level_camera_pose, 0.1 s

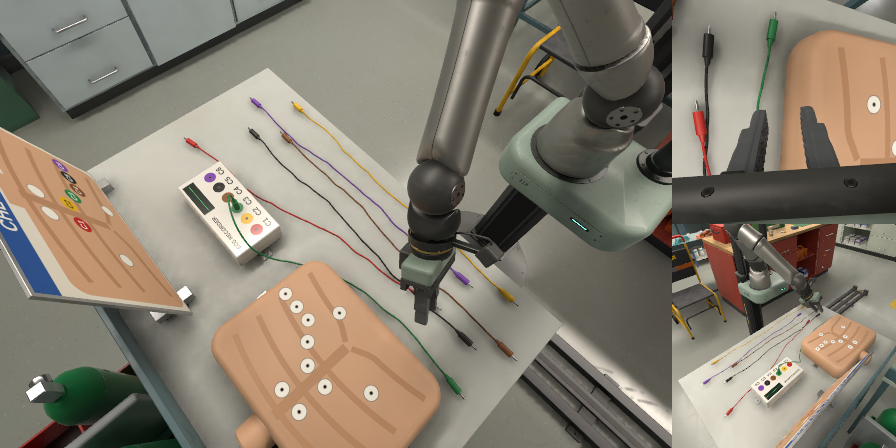R 164 618 156, 7 83 -56, -57 -42 -70, 27. Camera 741, 2 89 45, 100 -2 0
R541655289507583444443458430027

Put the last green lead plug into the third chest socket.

R551662280515584448430472434027
